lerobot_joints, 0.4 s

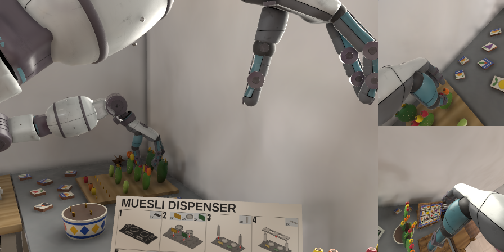R joints 71 69 -32 92 47 -91 42, 697 -652 560, 8 -6 -99, 80 -59 10, 119, tips 21 -14 152, 30 130 154, 6 130 155. L joints 37 38 -14 85 41 -68 -4, 764 434 149, 0 6 -100, -98 19 1, 34, tips 21 -32 154, 34 -84 155, 9 -87 154. Torso joints 558. Camera 363 -1115 629, 34 92 -21, 94 -35 1
{"right_j1.pos": 70.8, "right_j2.pos": 68.6, "right_j3.pos": -31.6, "right_j4.pos": 91.8, "right_j5.pos": 47.0, "right_j6.pos": -91.2, "right_j7.pos": 42.0, "right_grip.pos": 100, "right_thumb_x.pos": 21.3, "right_thumb_y.pos": -13.6, "right_thumb_z.pos": 151.9, "right_index_x.pos": 29.9, "right_index_y.pos": 129.6, "right_index_z.pos": 153.6, "right_middle_x.pos": 5.7, "right_middle_y.pos": 130.3, "right_middle_z.pos": 154.5, "left_j1.pos": 36.9, "left_j2.pos": 38.0, "left_j3.pos": -13.7, "left_j4.pos": 84.6, "left_j5.pos": 40.7, "left_j6.pos": -68.3, "left_j7.pos": -4.2, "left_grip.pos": 28, "left_thumb_x.pos": 20.9, "left_thumb_y.pos": -31.5, "left_thumb_z.pos": 153.7, "left_index_x.pos": 33.9, "left_index_y.pos": -84.4, "left_index_z.pos": 155.1, "left_middle_x.pos": 9.5, "left_middle_y.pos": -86.6, "left_middle_z.pos": 154.5, "t1.pos": 557.8}

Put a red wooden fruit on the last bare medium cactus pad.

{"right_j1.pos": 70.7, "right_j2.pos": 68.6, "right_j3.pos": -31.5, "right_j4.pos": 91.9, "right_j5.pos": 47.0, "right_j6.pos": -91.2, "right_j7.pos": 42.1, "right_grip.pos": 100, "right_thumb_x.pos": 21.2, "right_thumb_y.pos": -13.5, "right_thumb_z.pos": 151.9, "right_index_x.pos": 30.0, "right_index_y.pos": 129.5, "right_index_z.pos": 153.6, "right_middle_x.pos": 5.7, "right_middle_y.pos": 130.2, "right_middle_z.pos": 154.5, "left_j1.pos": 30.1, "left_j2.pos": 44.2, "left_j3.pos": -7.6, "left_j4.pos": 90.2, "left_j5.pos": 46.2, "left_j6.pos": -69.0, "left_j7.pos": -4.2, "left_grip.pos": 28, "left_thumb_x.pos": 20.9, "left_thumb_y.pos": -30.9, "left_thumb_z.pos": 152.9, "left_index_x.pos": 33.8, "left_index_y.pos": -84.7, "left_index_z.pos": 155.1, "left_middle_x.pos": 9.4, "left_middle_y.pos": -84.4, "left_middle_z.pos": 154.4, "t1.pos": 557.8}
